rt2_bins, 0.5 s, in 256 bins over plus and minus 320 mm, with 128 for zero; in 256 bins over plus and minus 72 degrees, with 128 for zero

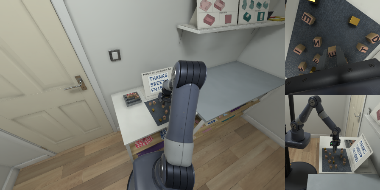R 511 -123 57, 1 -1 -100, 51 86 0, 21. Base. Camera 22 140 702, 70 -11 -70, -16 -99 0

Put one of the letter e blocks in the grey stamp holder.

0 155 171 139 131 125 94 255 128 128 128
